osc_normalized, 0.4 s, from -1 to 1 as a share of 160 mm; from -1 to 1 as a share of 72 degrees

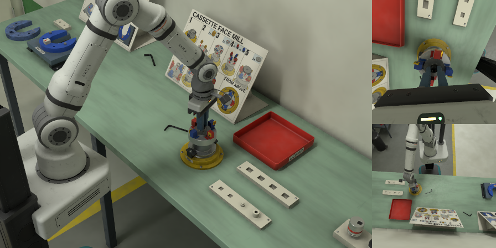R 479 -219 138, 0 -1 -100, -99 -10 0, 15. Camera -615 -1025 1255, 60 48 -64, 63 -78 1

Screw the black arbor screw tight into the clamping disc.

[0.001, -0.001, -0.001, 0.003, -0.007, -0.713, 1.00]
